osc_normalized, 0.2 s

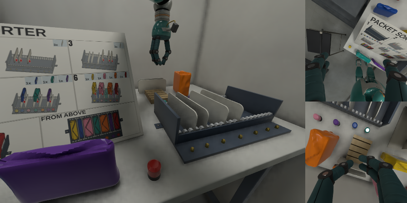R 498 -445 180, 0 0 -100, 9 100 0, 12, tips 0 -15 145, 12 14 146, -12 14 147. L 507 169 357, 0 0 -100, 0 -100 0, 126, tips 0 75 145, 12 -74 147, -12 -74 147. Base. Head -45 24. Camera 171 -65 203, 65 -64 -41, -71 -71 0

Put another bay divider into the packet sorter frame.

[0.071, -0.027, -0.050, 0.000, 0.000, 0.264, 0.81, 0.000, 0.000, 0.000, 0.000, 0.000, 0.000, 0.000, 0.000, 0.000, 0.000, 0.000, 0.000, 0.000, 0.000, 0.000, -1.00, 0.000, 0.000, 0.000, 0.000, 0.000, 0.000, 0.000, 0.000, 0.000, 0.000, 0.000, 0.000, 0.000, 0.000]
